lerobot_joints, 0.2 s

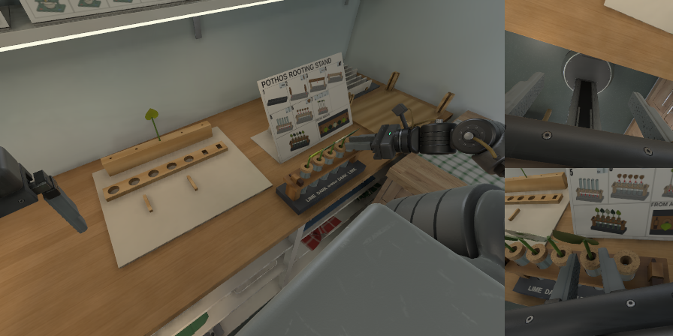R joints 123 128 -116 104 -46 18 -124, 346 -642 1041, 85 23 -48, 26 -96 0, 26. L joints 145 11 -113 121 -51 41 -157, 380 75 1243, 0 0 -100, 0 -100 0, 110. Torso joints 815. Base. Head -40 46. Camera 113 -52 1511, 53 -45 -72, -64 -77 0
{"right_j1.pos": 123.3, "right_j2.pos": 128.0, "right_j3.pos": -115.5, "right_j4.pos": 103.7, "right_j5.pos": -46.4, "right_j6.pos": 18.1, "right_j7.pos": -124.4, "right_grip.pos": 23, "left_j1.pos": 145.3, "left_j2.pos": 11.4, "left_j3.pos": -113.2, "left_j4.pos": 121.4, "left_j5.pos": -50.5, "left_j6.pos": 40.6, "left_j7.pos": -156.8, "left_grip.pos": 100, "t1.pos": 814.6, "forward.pos": 0.0, "left.pos": 0.0, "turn_left.pos": 0.0, "pan.pos": -40.0, "tilt.pos": 46.1}

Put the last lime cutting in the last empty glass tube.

{"right_j1.pos": 118.1, "right_j2.pos": 131.5, "right_j3.pos": -105.6, "right_j4.pos": 106.5, "right_j5.pos": -51.4, "right_j6.pos": 21.8, "right_j7.pos": -123.4, "right_grip.pos": 24, "left_j1.pos": 145.3, "left_j2.pos": 11.5, "left_j3.pos": -113.3, "left_j4.pos": 121.4, "left_j5.pos": -50.5, "left_j6.pos": 40.5, "left_j7.pos": -156.8, "left_grip.pos": 100, "t1.pos": 814.8, "forward.pos": 0.0, "left.pos": 0.0, "turn_left.pos": 0.0, "pan.pos": -40.0, "tilt.pos": 46.1}
